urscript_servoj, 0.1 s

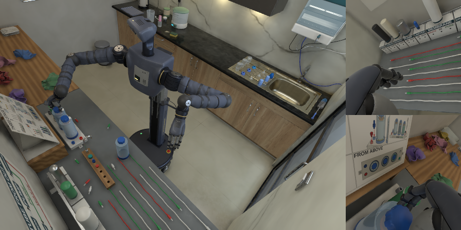R joints 75 51 -81 95 49 -107 120, 556 -371 1063, 0 0 -100, 16 -99 0, 40, tips 15 18 124, 24 73 126, 6 73 125, -10 42 56, -22 42 51. L joints 106 107 -85 137 74 -83 49, 359 429 1211, 0 0 -100, -94 -34 0, 96, tips 15 12 123, 21 -106 124, 4 -106 125, -13 -107 122, -28 -104 102. Torso joints 830. Base. Camera 915 702 2079, -60 -31 -74, -56 82 11
servoj([1.3068, 0.8959, -1.4213, 1.6640, 0.8528, -1.8738, 2.0930]) # right
rq_move(150) # right
set_thumb([0.015, 0.018, 0.124]) # right
set_index([0.024, 0.073, 0.126]) # right
set_middle([0.006, 0.073, 0.125]) # right
set_ring([-0.010, 0.042, 0.056]) # right
set_little([-0.022, 0.042, 0.051]) # right
servoj([1.8499, 1.8696, -1.4827, 2.3939, 1.2875, -1.4476, 0.8545]) # left
rq_move(0) # left
set_thumb([0.015, 0.012, 0.123]) # left
set_index([0.021, -0.106, 0.124]) # left
set_middle([0.004, -0.106, 0.125]) # left
set_ring([-0.013, -0.107, 0.122]) # left
set_little([-0.028, -0.104, 0.102]) # left
set_torso([0.830])
set_base([0.000, 0.000, 0.0000])

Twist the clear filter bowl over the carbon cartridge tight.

servoj([1.3114, 0.8892, -1.4246, 1.6575, 0.8519, -1.8775, 2.0805]) # right
rq_move(188) # right
set_thumb([0.019, 0.041, 0.119]) # right
set_index([0.022, 0.061, 0.124]) # right
set_middle([0.006, 0.061, 0.122]) # right
set_ring([-0.011, 0.042, 0.056]) # right
servoj([1.8493, 1.8695, -1.4841, 2.3909, 1.2874, -1.4454, 0.8523]) # left
set_base([0.000, 0.000, 0.0001])
